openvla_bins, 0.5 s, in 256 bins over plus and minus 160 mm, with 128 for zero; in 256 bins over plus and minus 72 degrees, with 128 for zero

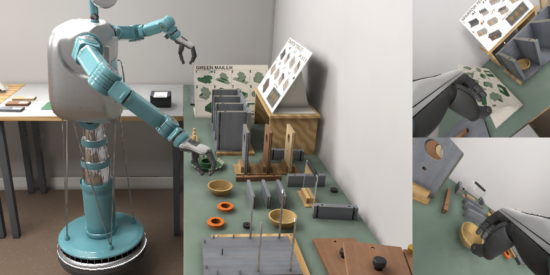R 1 127 1652, 25 94 22, 85 -11 -51, 23, tips 15 28 124, 21 66 125, 4 66 125. L -103 -407 2393, -1 93 36, -100 1 -5, 22, tips 15 -28 125, 21 -65 126, 4 -65 126. Base. Camera 788, 2 -93 -36

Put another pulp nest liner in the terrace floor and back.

137 163 136 128 128 129 62 128 128 128 128 128 128 128 128 128 128 128 128 128 128 128 58 128 128 128 128 128 128 128 128 128 128 128 128
